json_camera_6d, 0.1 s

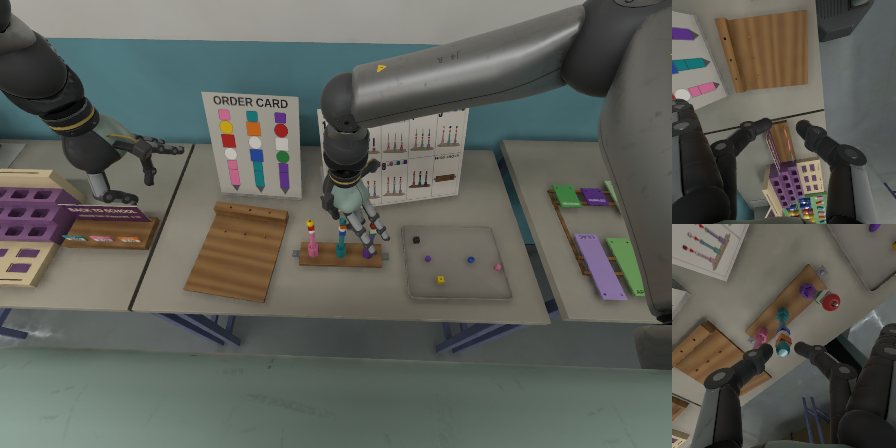R 16 -10 670, 0 53 85, 74 57 -36, 24, tips 0 -22 145, 23 102 129, 0 20 147, -23 103 129. L -361 -66 539, 1 52 86, -33 81 -49, 27, tips 0 23 144, 23 -100 131, 0 -22 146, -23 -102 129. Base. Head 2 59. Camera 761, 0 -52 -86
{"right": {"position": [0.016, -0.010, 0.670], "rotation": [0.670, -0.628, 0.396, 0.743, 0.568, -0.355], "gripper": 0.024, "thumb": [0.000, -0.022, 0.145], "index": [0.023, 0.102, 0.129], "middle": [0.000, 0.020, 0.147], "ring": [-0.023, 0.103, 0.129]}, "left": {"position": [-0.361, -0.066, 0.539], "rotation": [0.943, 0.280, -0.177, -0.331, 0.809, -0.485], "gripper": 0.027, "thumb": [0.000, 0.023, 0.144], "index": [0.023, -0.100, 0.131], "middle": [0.000, -0.022, 0.146], "ring": [-0.023, -0.102, 0.129]}, "base": [0.000, 0.000, 0.000], "head": [0.035, 1.023]}

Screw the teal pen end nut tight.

{"right": {"position": [0.016, -0.010, 0.670], "rotation": [0.669, -0.628, 0.396, 0.743, 0.567, -0.355], "gripper": 0.014, "thumb": [0.000, -0.016, 0.145], "index": [0.023, 0.102, 0.130], "middle": [0.000, 0.014, 0.147], "ring": [-0.023, 0.102, 0.130]}, "left": {"position": [-0.361, -0.066, 0.539], "rotation": [0.943, 0.281, -0.176, -0.331, 0.809, -0.485], "gripper": 0.027, "thumb": [0.000, 0.023, 0.144], "index": [0.023, -0.103, 0.129], "middle": [0.000, -0.022, 0.146], "ring": [-0.023, -0.102, 0.129]}, "base": [0.000, 0.000, 0.000], "head": [0.034, 1.023]}
